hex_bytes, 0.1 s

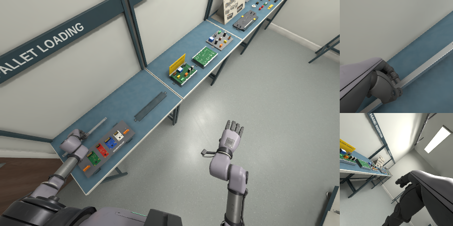R 302 647 140, 43 80 41, 28 -56 78, 96, tips 15 -12 123, 26 105 124, 5 106 125, -16 106 122, -40 102 103. L -608 882 164, 0 100 0, 73 0 -68, 10, tips 15 -34 124, 22 -59 125, 5 -59 125, -11 -40 59, -27 -37 54. Base. Camera 913, 0 93 36, 100 0 0

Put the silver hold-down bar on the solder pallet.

80080080080080080000080080080080080080080080080080080080080080080081A8436FC800800800FFF800800800800800800800800800800800800800800800800800800
